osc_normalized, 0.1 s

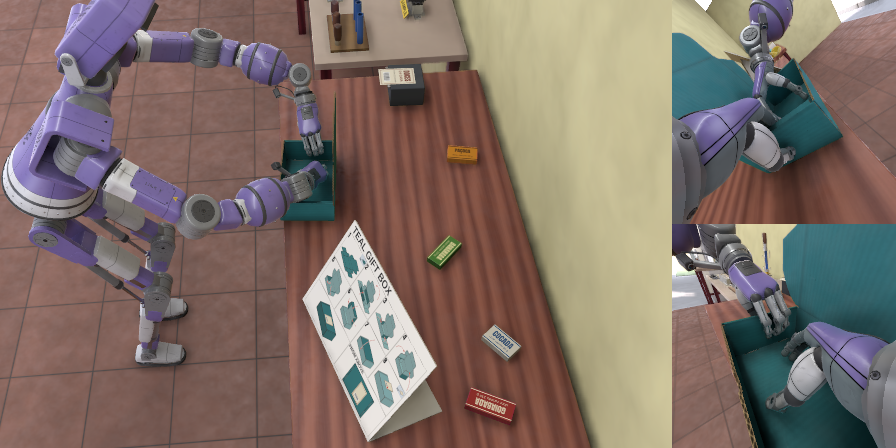R 578 17 807, -29 46 -84, 79 61 6, 68, tips 15 5 125, 21 88 125, 4 88 125, -13 85 122. L 608 119 819, 14 -21 -97, -4 97 -22, 5, tips 21 -40 121, 21 -59 124, 3 -62 125, -13 -66 122. Base. Camera 593 -1410 2399, 3 62 -79, 100 -8 -2

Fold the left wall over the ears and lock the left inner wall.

[0.015, 0.003, 0.000, 0.000, 0.000, 0.000, -0.42, 0.000, 0.000, 0.000, 0.000, 0.000, 0.000, 0.000, 0.000, 0.000, 0.000, 0.000, 0.000, 0.019, -0.002, 0.000, 0.000, 0.000, 0.000, 1.00, 0.000, 0.000, 0.000, 0.000, 0.000, 0.000, 0.000, 0.000, 0.000, 0.000, 0.000, 0.000, 0.000, 0.000, 0.000]
